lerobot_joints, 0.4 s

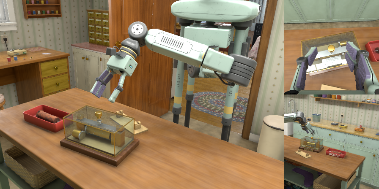R joints -38 101 68 118 -71 -87 114, 747 -196 1025, 64 -17 -75, -26 -97 0, 68. Torso joints 614. Base. Camera 1394 254 1331, -84 -41 -36, -44 90 2
{"j1.pos": -37.6, "j2.pos": 100.6, "j3.pos": 68.2, "j4.pos": 117.8, "j5.pos": -71.2, "j6.pos": -87.3, "j7.pos": 114.0, "grip.pos": 57, "t1.pos": 613.7, "forward.pos": 0.0, "left.pos": 0.0, "turn_left.pos": 0.0}

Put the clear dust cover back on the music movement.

{"j1.pos": -40.7, "j2.pos": 103.4, "j3.pos": 61.6, "j4.pos": 123.3, "j5.pos": -77.6, "j6.pos": -91.5, "j7.pos": 111.1, "grip.pos": 67, "t1.pos": 613.6, "forward.pos": 0.0, "left.pos": 0.0, "turn_left.pos": 0.0}
